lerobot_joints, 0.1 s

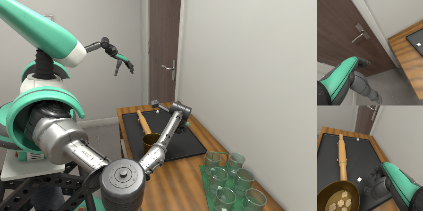R joints 72 67 -59 110 94 -61 2, 507 -182 895, -16 18 -97, 77 64 -1, 17, tips 15 25 125, 15 69 125, 7 43 74, -10 40 66, -21 39 60. L joints 73 88 -41 109 81 -76 25, 504 416 1022, 0 0 -100, -100 -7 0, 96, tips 15 12 123, 21 -104 125, 4 -107 126, -13 -107 122, -28 -103 103. Torso joints 184. Base. Camera 117 -775 1387, 43 79 -44, 88 -47 2
{"right_j1.pos": 72.4, "right_j2.pos": 66.7, "right_j3.pos": -58.5, "right_j4.pos": 109.8, "right_j5.pos": 93.7, "right_j6.pos": -61.1, "right_j7.pos": 1.9, "right_grip.pos": 17, "right_thumb_x.pos": 14.9, "right_thumb_y.pos": 24.7, "right_thumb_z.pos": 124.5, "right_index_x.pos": 15.3, "right_index_y.pos": 69.4, "right_index_z.pos": 125.2, "right_middle_x.pos": 6.6, "right_middle_y.pos": 43.3, "right_middle_z.pos": 74.0, "right_ring_x.pos": -9.8, "right_ring_y.pos": 40.2, "right_ring_z.pos": 66.3, "right_little_x.pos": -21.0, "right_little_y.pos": 38.9, "right_little_z.pos": 59.6, "left_j1.pos": 73.5, "left_j2.pos": 88.1, "left_j3.pos": -41.0, "left_j4.pos": 109.4, "left_j5.pos": 80.8, "left_j6.pos": -76.4, "left_j7.pos": 25.0, "left_grip.pos": 100, "left_thumb_x.pos": 15.0, "left_thumb_y.pos": 12.3, "left_thumb_z.pos": 123.0, "left_index_x.pos": 20.9, "left_index_y.pos": -104.2, "left_index_z.pos": 124.7, "left_middle_x.pos": 3.9, "left_middle_y.pos": -106.6, "left_middle_z.pos": 125.8, "left_ring_x.pos": -12.6, "left_ring_y.pos": -107.1, "left_ring_z.pos": 121.9, "left_little_x.pos": -27.9, "left_little_y.pos": -102.8, "left_little_z.pos": 103.1, "t1.pos": 184.2, "forward.pos": 0.0, "left.pos": 0.0, "turn_left.pos": 0.0}

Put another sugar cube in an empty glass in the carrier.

{"right_j1.pos": 70.2, "right_j2.pos": 63.5, "right_j3.pos": -60.2, "right_j4.pos": 109.7, "right_j5.pos": 90.2, "right_j6.pos": -58.0, "right_j7.pos": 3.9, "right_grip.pos": 18, "right_thumb_x.pos": 15.0, "right_thumb_y.pos": 24.5, "right_thumb_z.pos": 124.5, "right_index_x.pos": 15.2, "right_index_y.pos": 69.1, "right_index_z.pos": 125.1, "right_middle_x.pos": 6.5, "right_middle_y.pos": 43.4, "right_middle_z.pos": 74.2, "right_ring_x.pos": -9.8, "right_ring_y.pos": 40.4, "right_ring_z.pos": 65.9, "right_little_x.pos": -21.2, "right_little_y.pos": 39.3, "right_little_z.pos": 59.2, "left_j1.pos": 73.5, "left_j2.pos": 88.2, "left_j3.pos": -41.0, "left_j4.pos": 109.4, "left_j5.pos": 80.9, "left_j6.pos": -76.4, "left_j7.pos": 25.0, "left_grip.pos": 100, "left_thumb_x.pos": 15.1, "left_thumb_y.pos": 11.8, "left_thumb_z.pos": 123.3, "left_index_x.pos": 20.9, "left_index_y.pos": -106.0, "left_index_z.pos": 124.5, "left_middle_x.pos": 3.9, "left_middle_y.pos": -106.8, "left_middle_z.pos": 125.8, "left_ring_x.pos": -12.5, "left_ring_y.pos": -106.6, "left_ring_z.pos": 121.8, "left_little_x.pos": -28.2, "left_little_y.pos": -104.8, "left_little_z.pos": 102.5, "t1.pos": 184.3, "forward.pos": 0.0, "left.pos": 0.0, "turn_left.pos": 0.0}
